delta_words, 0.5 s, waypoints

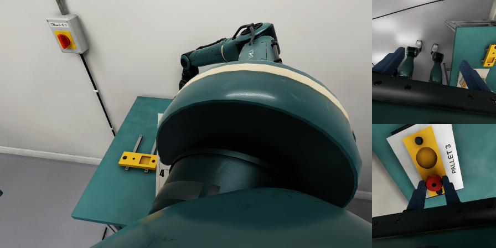R 19 515 655, 0 100 1, -24 1 -97, 33. L -350 295 84, 0 100 0, 38 0 93, 110. Base. Head -68 44. Camera 582, 0 70 71, 100 0 0

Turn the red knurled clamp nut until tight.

R away 1 cw 65 close 33 L right 0 B500500500
